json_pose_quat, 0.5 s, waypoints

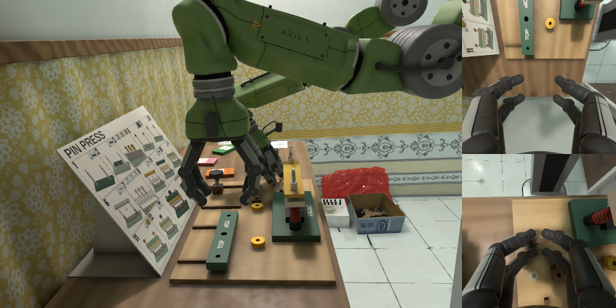R 407 -186 37, -48 16 -86, 8 99 14, 8, tips 18 -12 147, 18 12 146, -18 12 147, -18 -10 146. L 485 256 195, 0 0 -100, -100 2 0, 49, tips 19 33 146, 18 -33 146, -18 -33 146, -18 33 146. Base. Camera 393 753 420, 14 -94 -31, -99 -12 -9
{"right": {"position": [0.407, -0.186, 0.037], "rotation": [0.252, -0.020, -0.964, -0.078], "gripper": 0.008, "thumb": [0.018, -0.012, 0.147], "index": [0.018, 0.012, 0.146], "middle": [-0.018, 0.012, 0.147], "ring": [-0.018, -0.010, 0.146]}, "left": {"position": [0.485, 0.256, 0.195], "rotation": [0.002, 0.699, -0.715, 0.000], "gripper": 0.049, "thumb": [0.019, 0.033, 0.146], "index": [0.018, -0.033, 0.146], "middle": [-0.018, -0.033, 0.146], "ring": [-0.018, 0.033, 0.146]}, "base": [0.000, 0.000, 0.000]}

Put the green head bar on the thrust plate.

{"right": {"position": [0.414, -0.193, 0.071], "rotation": [0.231, -0.025, -0.970, -0.072], "middle": [-0.018, 0.012, 0.146], "ring": [-0.018, -0.018, 0.148]}, "left": {"position": [0.494, 0.221, 0.165], "rotation": [0.001, 0.699, -0.715, -0.001], "gripper": 0.052, "thumb": [0.019, 0.034, 0.146], "index": [0.018, -0.034, 0.146], "middle": [-0.018, -0.034, 0.146], "ring": [-0.018, 0.034, 0.146]}}
